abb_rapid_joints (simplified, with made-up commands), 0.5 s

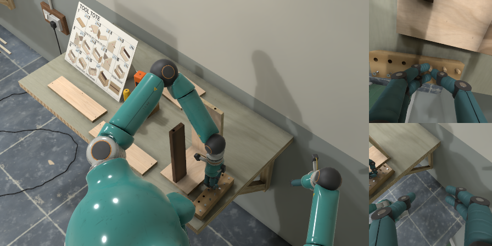R joints 77 48 -47 80 -90 76 -110, 586 -94 215, 22 49 -85, 91 -42 -1, 60, tips 0 -39 146, 12 38 147, -12 38 147. L joints 116 51 -125 117 -83 44 103, 381 154 56, 1 0 -100, 90 44 1, 0, tips 0 8 145, 12 -9 147, -12 -5 146. Torso joints 485. Base. Camera -202 -713 1605, 31 58 -76, 86 -50 -3
T_ROB_R: MoveAbsJ [77.4,47.5,-47.3,80.3,-89.7,75.7,-110.4], v10, fine, tool0;
T_ROB_R: g_MoveTo 60.0;
T_ROB_R: Set_thumb [0.0,-39.0,146.0];
T_ROB_R: Set_index [11.5,38.1,146.7];
T_ROB_R: Set_middle [-11.5,38.0,146.7];
T_ROB_L: MoveAbsJ [115.7,50.7,-125.5,116.9,-82.6,44.2,103.4], v10, fine, tool0;
T_ROB_L: g_MoveTo 0.0;
T_ROB_L: Set_thumb [0.0,8.3,145.0];
T_ROB_L: Set_index [11.5,-9.0,147.2];
T_ROB_L: Set_middle [-11.5,-5.3,145.8];
Set_torso [485.4];
Set_base [0.0,0.0,0.0];

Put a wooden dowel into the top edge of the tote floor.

T_ROB_R: MoveAbsJ [77.3,47.4,-47.3,80.2,-89.8,75.6,-110.4], v10, fine, tool0;
T_ROB_R: g_MoveTo 60.2;
T_ROB_R: Set_thumb [0.0,-39.3,146.0];
T_ROB_R: Set_index [11.5,38.2,146.9];
T_ROB_R: Set_middle [-11.5,37.9,147.0];
T_ROB_L: MoveAbsJ [121.7,54.8,-122.7,118.2,-74.1,50.0,94.7], v150, fine, tool0;
T_ROB_L: Set_thumb [0.0,4.9,143.6];
T_ROB_L: Set_index [11.5,-4.6,145.4];
T_ROB_L: Set_middle [-11.5,-5.8,145.7];
Set_base [0.0,0.2,0.0];
